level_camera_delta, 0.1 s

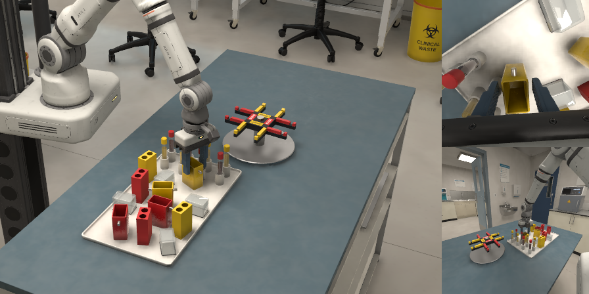R -44 1023 1541, 0 100 0, -76 -1 -65, 49. Base. Camera 1093, 2 53 85, 100 -3 0

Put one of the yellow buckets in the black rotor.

R499499499500500500460 B500500500
